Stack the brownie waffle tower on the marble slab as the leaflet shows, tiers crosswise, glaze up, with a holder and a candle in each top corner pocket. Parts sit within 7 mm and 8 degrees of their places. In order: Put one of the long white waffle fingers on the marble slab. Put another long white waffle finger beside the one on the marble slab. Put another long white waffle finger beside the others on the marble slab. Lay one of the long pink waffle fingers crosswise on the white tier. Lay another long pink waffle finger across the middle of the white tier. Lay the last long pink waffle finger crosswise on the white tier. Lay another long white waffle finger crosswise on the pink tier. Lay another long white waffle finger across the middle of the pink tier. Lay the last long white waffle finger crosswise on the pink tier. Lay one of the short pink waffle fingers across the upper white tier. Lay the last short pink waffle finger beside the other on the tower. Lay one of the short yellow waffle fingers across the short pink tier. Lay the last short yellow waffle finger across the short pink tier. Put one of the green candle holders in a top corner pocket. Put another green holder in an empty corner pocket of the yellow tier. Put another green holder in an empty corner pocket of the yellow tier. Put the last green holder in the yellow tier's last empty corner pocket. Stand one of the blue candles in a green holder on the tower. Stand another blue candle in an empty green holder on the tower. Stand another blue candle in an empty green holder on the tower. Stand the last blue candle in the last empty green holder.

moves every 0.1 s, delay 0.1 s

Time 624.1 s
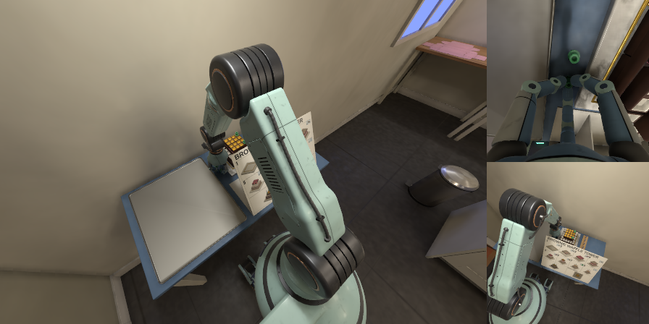C553 R472667364500600500594500533009t500489646i512507646m489506646e502535321

R500493500500499500500
R500482500500497500500
R501467501500494500500
R503453502500489500500
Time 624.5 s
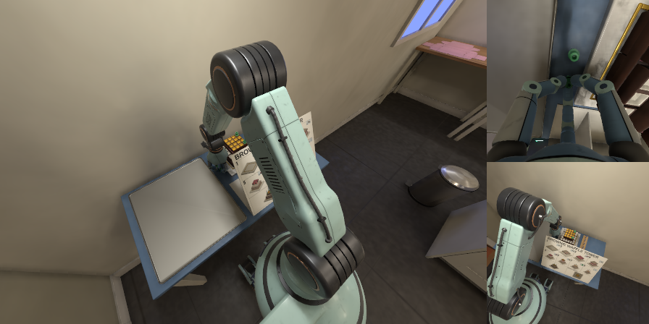C553 R472664364500600500594500535009t500489647i512507646m489506646e503533319

R507446506500486500500
R512446510500486500500
R520458518499486500500
R531475529499485499500
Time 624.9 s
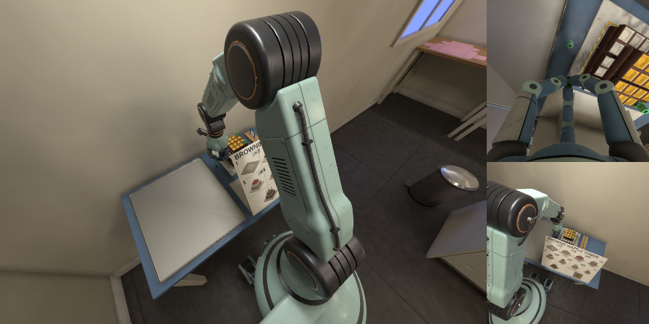C553 R475642367500600501586500552009t500489647i512507646m489506646e511522311

R534492531499487499500
R526504525500490500500
R515507515500494500500i494496497m505498498
R506503505500497499500
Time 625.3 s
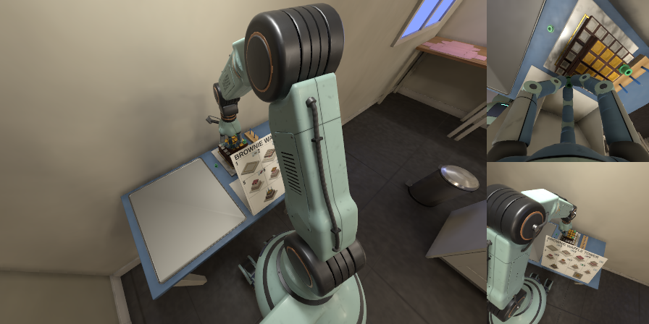C553 R488636378499600500574501567009t500489647i512507646m489506646e517523314

R502501501
hold
hold
R499503500501502500500
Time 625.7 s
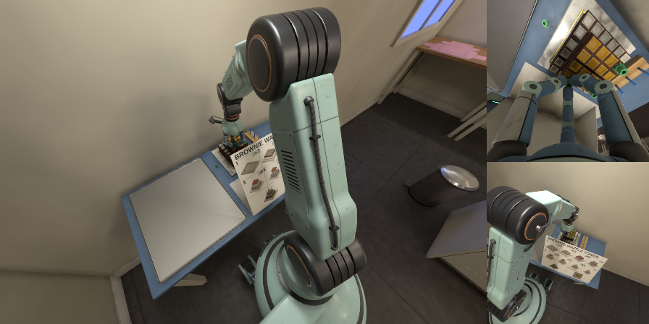C553 R490637380500600500572500569009t500489647i512507646m489507646e517523315

R499506499501503500500
R499508499500502500500
R499507500
R500505501
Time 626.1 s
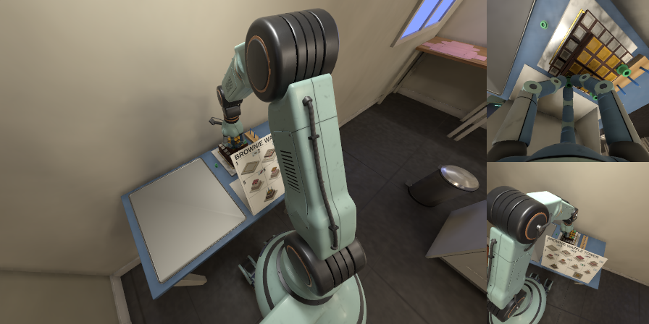C553 R489639380500600500574500567009t500489647i512507646m489507646e517524316

R500504500
hold
hold
hold
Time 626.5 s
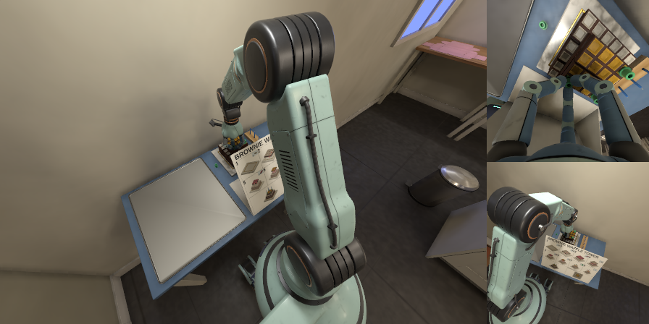C553 R489641380500600500574500567009t500489647i512507646m489507646e516525317

Rt500502499i497498498m503499499
Rt500500501i499500500m501500500
Rt500498500i502501500m498501500
Rt500496500i504502500m496502500
Rt500493499i505503500m495503500
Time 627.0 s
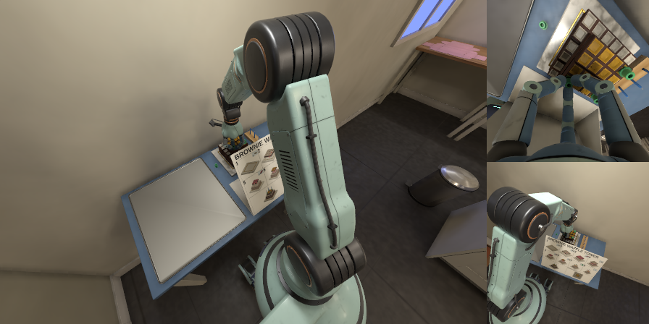C553 R489641380500600500574500567011t500488647i512507647m488507647e516525317

Rm496502500
Ri501501500m498501500
Rt500499500
hold
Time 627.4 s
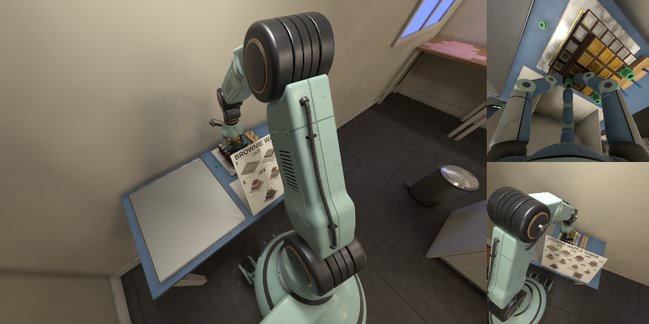C553 R489641380500600500574500567022t500481646i516510647m484509647e516525317

hold
R499487500
R494477498500499500500
R475480492500498500500
R456493488500496500500
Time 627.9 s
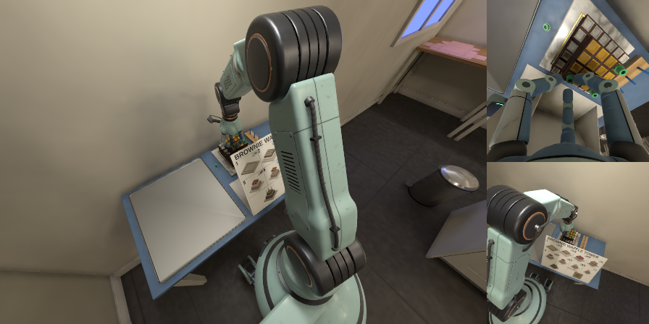C553 R487635379500600500573500568022t500481646i516510647m484509647e517523314

R452513487500495500500
R459531489500496500500
R474546493500496501500
R486552496500495501500
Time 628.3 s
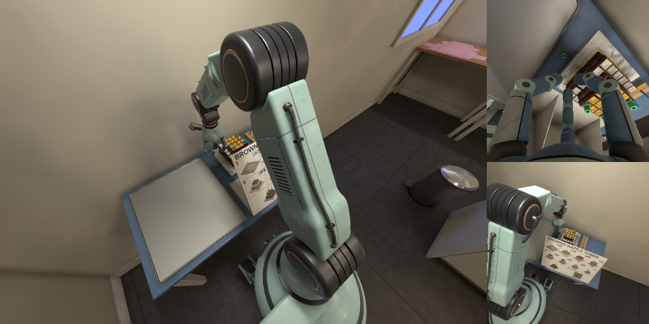C553 R468643374501600500569499573022t500481646i516510647m484509647e508527315

R494546498500496501500
R498533499500498501500
R500517500
hold
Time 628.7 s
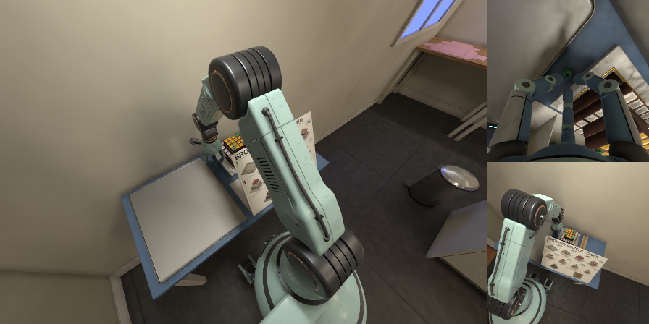C553 R465661373500600500565500576022t500481646i516510647m484509647e501536321

R501500500
hold
R500501500
R500506500500499500500
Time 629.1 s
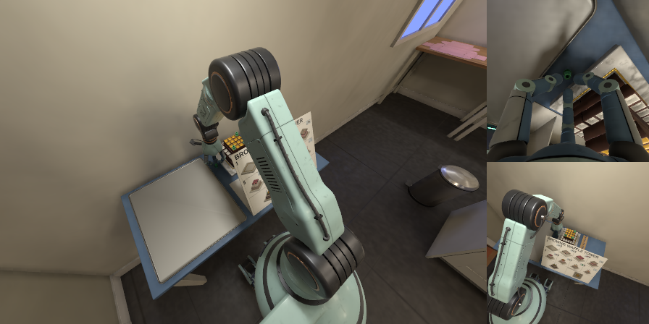C553 R465661373500600500565500576022t500481646i516510647m484509647e501537322

R500511500
R500513500
R500512500
R500509500
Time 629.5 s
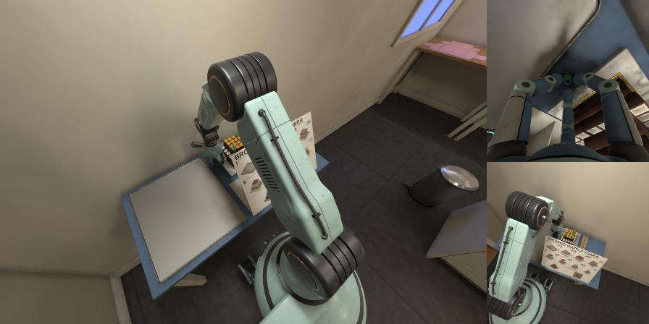C553 R465665373500600500565500576022t500481646i516510647m484509647e500539323

R500506500
R500503500
hold
Rt500504500i496497500m504497500
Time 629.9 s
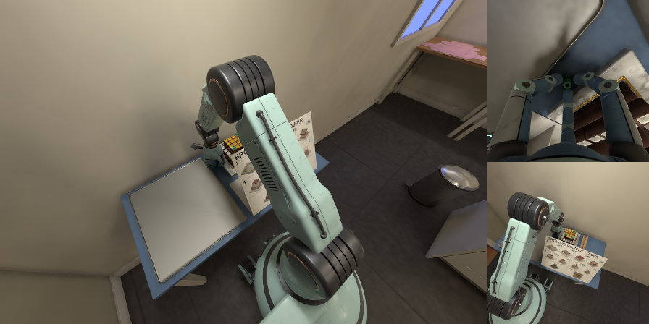C553 R465668373500600500565500576022t500481646i516510647m484509647e499541324

hold
Rt500505500i496497500m504497500
Ri498499500m502499500
Rt500503499i495497498m505497498
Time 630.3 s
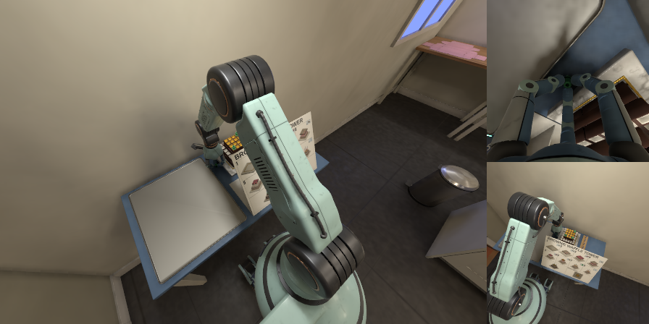C553 R465668373500600500565500576012t500486646i512507647m488507647e499541324

Rt500504498i494497497m506497497
Rt500504498i494497497m506497497
hold
hold
R500487500
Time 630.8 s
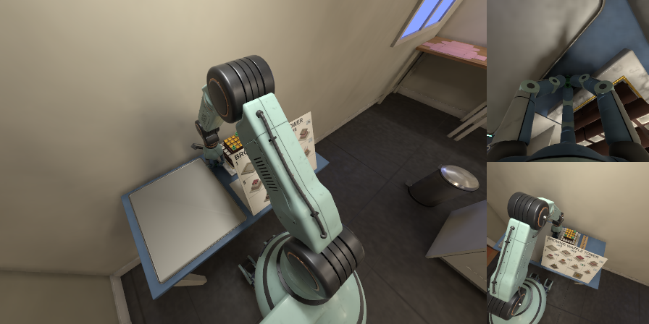C553 R465668373500600500565500576009t500487646i511506646m489506646e499541324

R500473500500499500500
R502458502500498500500
R504448505500497499500
R508445511500496499500
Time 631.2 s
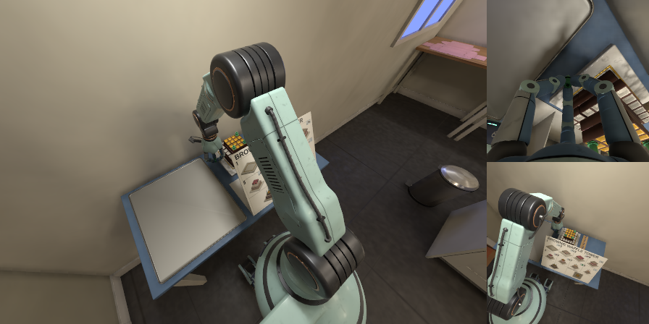C553 R466654374500600501563500578009t500487646i511506646m489506646e502535321

R513449519499496500500
R521466531499496500500
R527484541500496500500
R524500536500497499500
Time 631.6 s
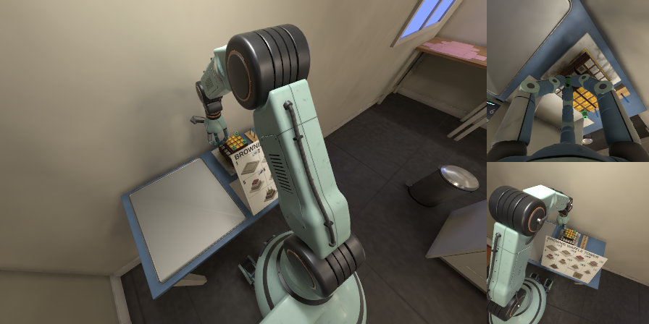C553 R473635384500600500558500581009t500487646i511506646m489506646e509528318

R517507525500498499500
R508506512i496497498m504496498
hold
hold
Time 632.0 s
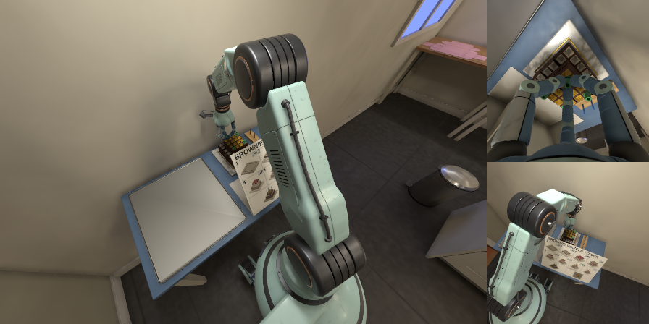C553 R479637393500600500556500583009t500487646i511506646m489506646e512533324

hold
R500504500
R500508500
R499509499
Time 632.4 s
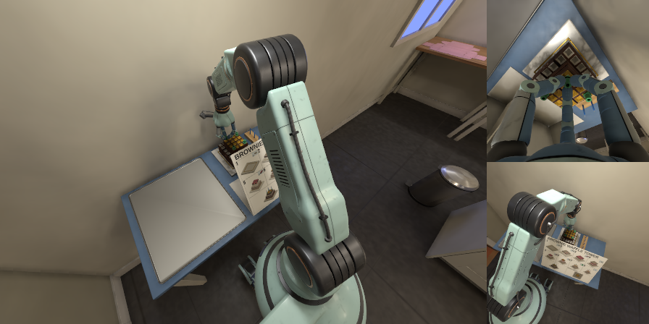C553 R479638393500600500556500583009t500487646i511506646m489505646e512533324

R499507499
R500505500
R501504500
hold
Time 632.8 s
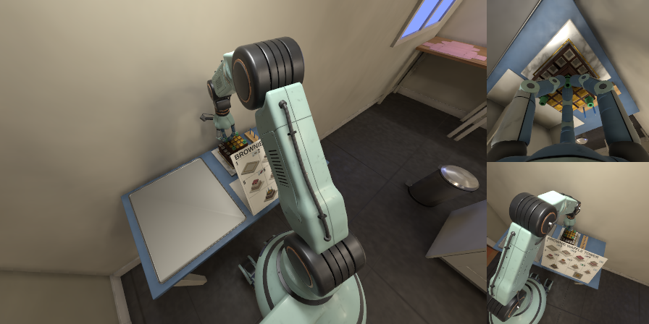C553 R479641393500600500556500583009t500487646i511506646m489505646e511534325

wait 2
Rt500502499i498498499m502499499
Rt500501500i499500500m501500500
Rt500498500i502501500m498501500
Rt500496500i504502500m496502500
hold
Rm497502500
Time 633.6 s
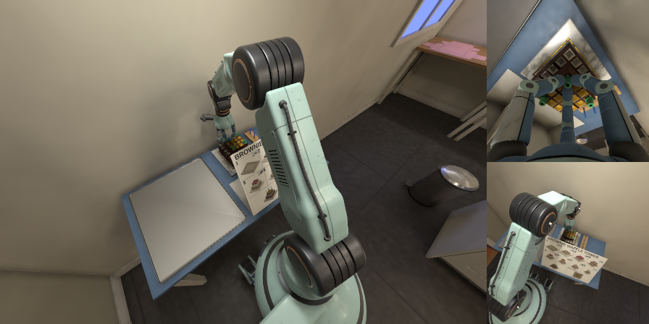C553 R479641393500600500556500583013t500485646i513507646m488506646e511534325

Rt500499500i502501500
Rt500499500i501501500
Rm499501500
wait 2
R502489501500501500500
